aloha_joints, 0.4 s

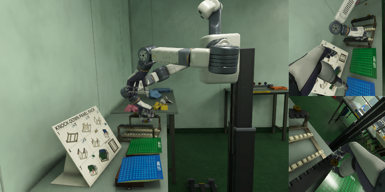R joints 68 -9 -90 43 93 -107 -145, 480 38 971, 0 0 -100, -94 -34 0, 18, tips 14 30 124, 24 63 125, 6 63 126, -10 43 56, -22 42 51. L joints 55 77 -51 116 96 -61 -17, 476 294 1174, 0 0 -100, -64 77 0, 96, tips 15 12 123, 21 -106 124, 4 -106 125, -13 -107 122, -28 -104 102. Torso joints 873. Base. Camera 357 1312 1336, 10 -98 -16, -99 -9 -5
[0.957, 1.351, -0.895, 2.019, 1.667, -1.064, -0.292, 1.00, 0.015, 0.012, 0.123, 0.021, -0.106, 0.124, 0.004, -0.106, 0.125, -0.013, -0.107, 0.122, -0.028, -0.104, 0.102, 1.181, -0.156, -1.574, 0.756, 1.622, -1.874, -2.529, 0.19, 0.014, 0.030, 0.124, 0.024, 0.063, 0.125, 0.006, 0.063, 0.126, -0.010, 0.043, 0.056, -0.022, 0.042, 0.051, 0.873, 0.000, 0.000, 0.000]

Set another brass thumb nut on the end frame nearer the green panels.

[0.957, 1.351, -0.895, 2.018, 1.668, -1.064, -0.293, 1.00, 0.015, 0.012, 0.123, 0.021, -0.106, 0.124, 0.004, -0.106, 0.125, -0.013, -0.107, 0.122, -0.028, -0.104, 0.102, 1.157, -0.168, -1.578, 0.719, 1.604, -1.848, -2.561, 0.04, 0.017, 0.048, 0.118, 0.022, 0.054, 0.122, 0.006, 0.054, 0.122, -0.010, 0.042, 0.056, -0.021, 0.041, 0.051, 0.873, 0.000, 0.000, 0.000]
